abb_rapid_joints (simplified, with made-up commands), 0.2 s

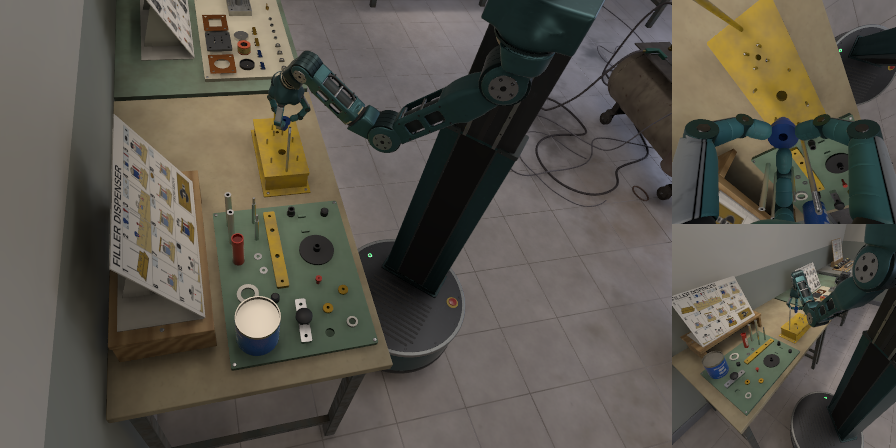R joints 80 33 89 -16 -85 -158, 142 -517 967, 0 1 -100, 27 96 1, 29, tips 0 -24 136, 19 11 136, -19 11 136. Torso joints 723. Base. Camera 1084 73 1974, -56 -22 -80, -51 85 13
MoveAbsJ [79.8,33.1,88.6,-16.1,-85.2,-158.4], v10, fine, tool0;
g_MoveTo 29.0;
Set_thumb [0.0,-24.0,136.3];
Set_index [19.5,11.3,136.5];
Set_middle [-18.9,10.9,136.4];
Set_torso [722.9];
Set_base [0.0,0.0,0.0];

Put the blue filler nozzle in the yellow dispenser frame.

MoveAbsJ [79.8,33.3,89.0,-16.1,-85.6,-158.5], v150, fine, tool0;
g_MoveTo 14.2;
Set_thumb [0.0,-21.6,134.6];
Set_index [16.5,9.3,134.5];
Set_middle [-15.9,8.9,134.4];
Set_torso [699.0];
